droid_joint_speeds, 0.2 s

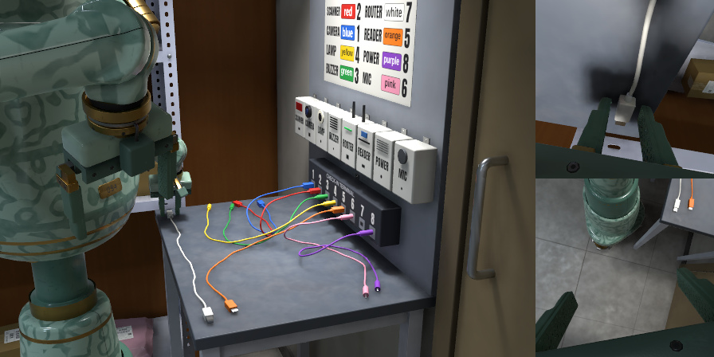R joints 75 59 -69 114 -114 116 -142, 358 -232 1165, -24 26 -93, 39 91 16, 110. L joints -49 -3 45 109 35 -84 115, -80 509 839, -25 27 -93, -76 -64 2, 31. Torso joints 482. Base. Camera 766 -740 1394, -38 88 -30, 92 39 -2

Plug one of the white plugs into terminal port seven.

[0.01, -0.01, 0.00, 0.00, 0.00, 0.01, 0.01, 0.00, 0.04, 0.01, -0.02, -0.08, -0.04, 0.06, -0.02, 0.72, -0.001, 0.000, 0.000, 0.00]
